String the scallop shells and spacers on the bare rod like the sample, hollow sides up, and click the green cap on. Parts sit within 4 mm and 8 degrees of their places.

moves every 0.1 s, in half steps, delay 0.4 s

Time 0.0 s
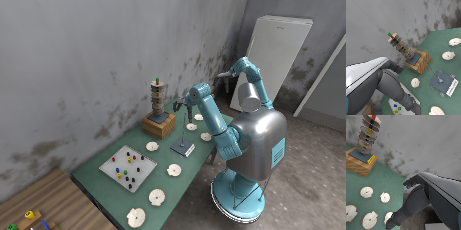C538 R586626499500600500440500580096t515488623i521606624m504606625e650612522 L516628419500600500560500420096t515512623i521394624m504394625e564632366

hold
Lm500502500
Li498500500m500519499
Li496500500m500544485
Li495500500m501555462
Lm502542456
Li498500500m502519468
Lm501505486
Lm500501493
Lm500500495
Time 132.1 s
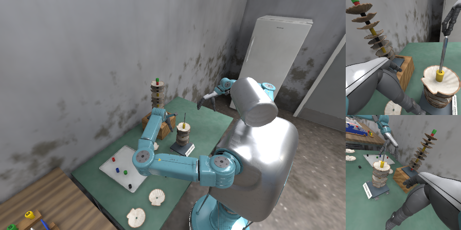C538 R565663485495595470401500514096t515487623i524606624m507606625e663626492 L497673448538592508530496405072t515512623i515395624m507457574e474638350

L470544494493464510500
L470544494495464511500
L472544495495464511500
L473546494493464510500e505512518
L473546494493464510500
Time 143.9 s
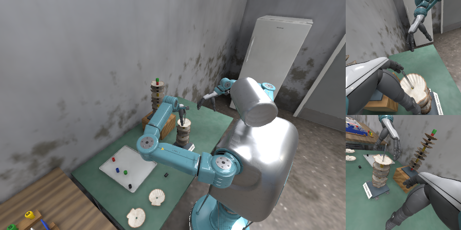C538 R565663485496595470401500514096t515487623i524606624m507606625e663626492 L520659450530595496486500401096t515512623i524394624m507394625e477630362

Lm501505486
Lm501502493
Lm500501495
L497494500t500495501i499505501m500500496
L492484500t500489502i499511502
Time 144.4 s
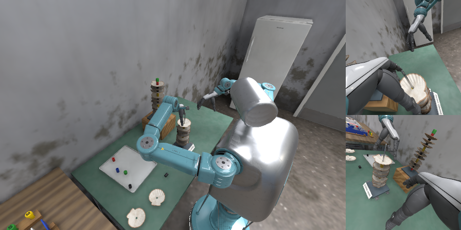C538 R565663485496595470401500514096t515487623i524606624m507606625e663626492 L520659450530595496486500401073t515512623i516394624m506455582e477630362

L480476495t501488501i500511501
L466476487t500487500i500513500
L454490476499494504500t500490500i500511500
L448512465497488509500t500489500i500512500e487492458
L451532456495480511500t500488500i500512500e486496445
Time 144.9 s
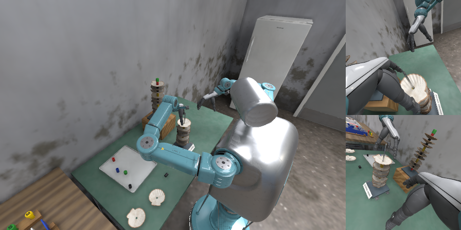C538 R565663485496595470401500514096t515487623i524606624m507606625e663626492 L519657450530595496486500401064t515507624i515400625m506456574e477629362

L456544453493474516500t500489500i500512500e487498441
L464550450492470517500t500490500i500512500
L470552450491468519500t500491500i500505500
L476554450491468519500t500492500i500505500
L481556450492468520500t500498499i500505499
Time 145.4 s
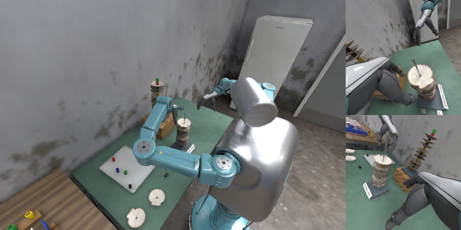C538 R565663485496595470401500514096t515487623i524606624m507606625e663627492 L509656444526596496492498400039t515491625i515417626m506456574e474627353

L487558447492466520500t500499500i500503500
L491558445491466519500t500499500i500502500
L495556446491468519500t501493499i501505499m500500499
L498556446491468519500t500499500i500501500m500500501
L504556443491468519500t500499500i500499500
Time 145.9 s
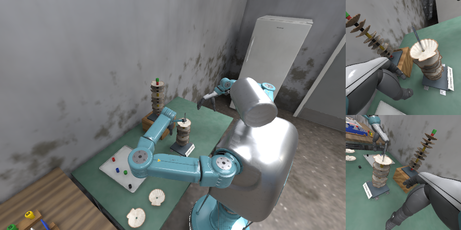C538 R565663485495595470401500514096t515487623i524606624m507606625e663627492 L500670431512599495521493403019t515477625i515430626m506457574e472628341

L508556445491468519500m500500501
L512554446491468519500t500501500e504526523
L515554446491466519500e505530532
L519554444494468519500e508538532
L522558441492472517500e511548529
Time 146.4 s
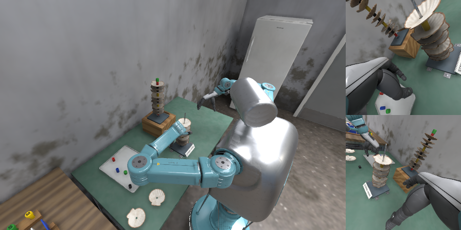C538 R565663485496595470401500514096t515487623i524606624m507606625e663627492 L497687415495599488553492416014t516474624i516433625m506457574e472634338

L521558446493478513500e512548519
L517558456496486507500e510544507
L509548467499492504500
L502534480
L500520492
